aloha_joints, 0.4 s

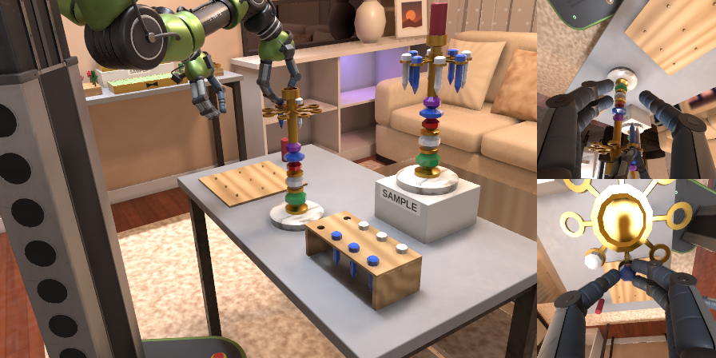R joints -58 11 92 -22 -68 -146, 385 196 303, 2 1 -100, -90 -44 -2, 13, tips 0 -16 145, 12 14 146, -12 14 146. L joints -22 -54 130 -45 -63 -69, 220 239 269, 31 -14 -94, 42 91 0, 31, tips 0 25 145, 12 -24 147, -12 -24 147. Torso joints 827. Base. Camera 379 -888 538, -3 92 -39, 100 1 -7
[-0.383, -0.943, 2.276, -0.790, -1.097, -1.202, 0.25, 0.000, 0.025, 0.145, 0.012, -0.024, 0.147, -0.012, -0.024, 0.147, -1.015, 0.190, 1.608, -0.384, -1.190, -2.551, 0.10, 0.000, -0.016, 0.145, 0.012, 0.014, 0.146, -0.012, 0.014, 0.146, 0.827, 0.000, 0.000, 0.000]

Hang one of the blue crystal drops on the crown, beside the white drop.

[-0.383, -0.943, 2.276, -0.790, -1.096, -1.202, 0.24, 0.000, 0.024, 0.146, 0.012, -0.024, 0.147, -0.012, -0.024, 0.147, -1.015, 0.189, 1.601, -0.385, -1.182, -2.548, 0.17, 0.000, -0.021, 0.145, 0.012, 0.019, 0.146, -0.012, 0.018, 0.147, 0.827, 0.000, 0.000, 0.000]
